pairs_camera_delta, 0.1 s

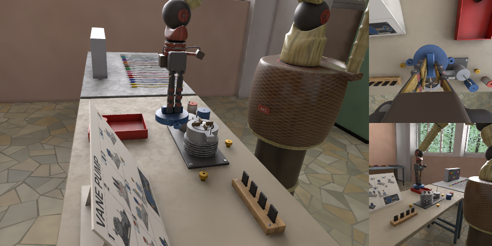R -40 -60 872, -6 90 43, -29 -43 86, 21. Base. Camera 515, 7 -90 -43

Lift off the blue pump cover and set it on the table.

position x=-35 y=+40 z=+11 rotation rx=-0.3 ry=-0.4 rz=+0.7 grip=-21 | base forward=+0 left=+0 turn_left=+0.0
